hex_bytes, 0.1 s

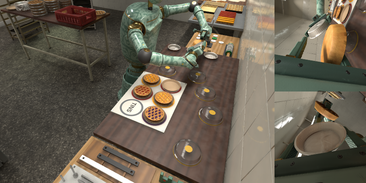R 429 577 1143, 45 -8 89, -62 69 38, 106. L 494 591 1263, -44 0 -90, 1 100 0, 67. Base. Camera 790, 0 66 75, 100 0 0

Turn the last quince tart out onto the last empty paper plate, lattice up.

8168148127F480558E0AD80481C79A8008008006B3800800800
